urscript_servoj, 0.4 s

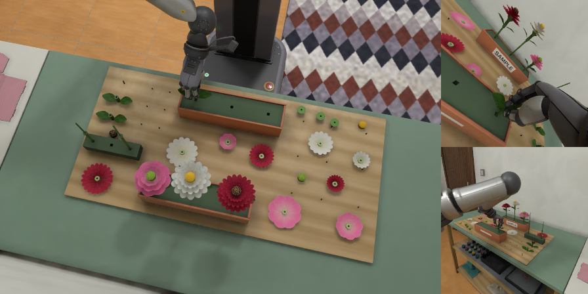R joints 115 31 51 123 -130 -68 114, 478 -53 897, 6 -1 -100, 99 -15 6, 4, tips 13 30 105, 20 46 105, 5 49 105, -8 36 48. Torso joints 765. Base. Camera 936 134 1859, -31 -8 -95, -22 98 -1
servoj([1.9998, 0.5354, 0.8850, 2.1546, -2.2699, -1.1819, 1.9895])
rq_move(242)
set_thumb([0.013, 0.030, 0.105])
set_index([0.020, 0.046, 0.105])
set_middle([0.005, 0.049, 0.105])
set_ring([-0.008, 0.036, 0.048])
set_torso([0.765])
set_base([0.000, 0.000, 0.0000])

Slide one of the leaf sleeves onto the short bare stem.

rq_move(218)
set_thumb([0.013, 0.026, 0.105])
set_index([0.020, 0.050, 0.106])
set_middle([0.005, 0.053, 0.106])
set_ring([-0.008, 0.035, 0.049])
set_base([0.000, 0.000, 0.0003])
